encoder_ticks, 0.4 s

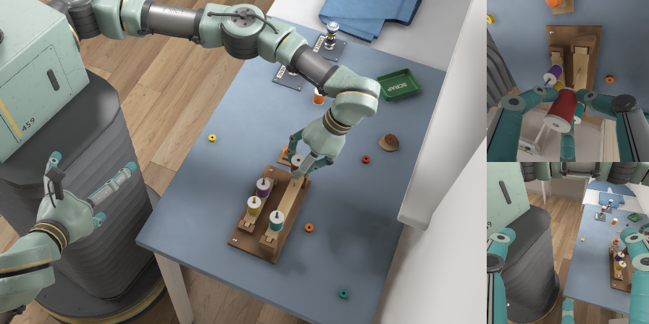R joints 60 38 -25 116 -87 107 -128, 355 -88 346, -32 84 -45, 91 14 -39, 142, tips 0 -82 147, 71 41 147, -71 41 147. L joints 93 27 -97 37 -106 125 7, 602 257 159, -27 -33 -91, 72 56 -41, 29, tips 0 21 145, 20 -11 145, -19 -12 145. Torso joints 324. Camera 844 -335 1184, -29 44 -85, 83 56 0
2731,2480,1765,3367,1057,3261,592,142,0,-82,147,71,41,147,-71,41,147,3102,2350,946,2466,845,3466,2129,29,0,21,145,20,-11,145,-19,-12,145,324

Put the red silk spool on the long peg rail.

2731,2480,1765,3367,1057,3261,591,142,0,-82,147,71,41,147,-71,41,147,3088,2351,952,2468,847,3450,2136,14,0,19,145,8,-7,140,-9,-10,142,324
